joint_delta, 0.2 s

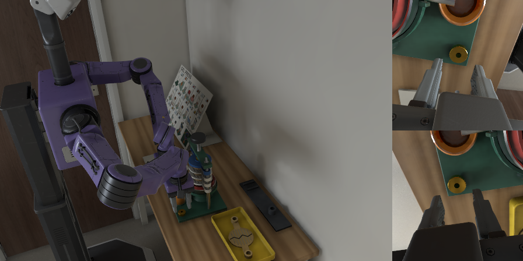R joints 107 83 44 133 -87 -80 -12, 334 -304 68, 0 0 -100, 100 -4 0, 42. L joints 91 -10 66 88 -66 -78 26, 343 -137 68, 0 0 -100, -100 5 0, 42. Torso joints 763. Base. Camera 94 -1236 974, 27 81 -52, 93 -36 -6

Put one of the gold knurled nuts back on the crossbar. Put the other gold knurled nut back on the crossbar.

R484470493488480531511500 L485485491476493508493500
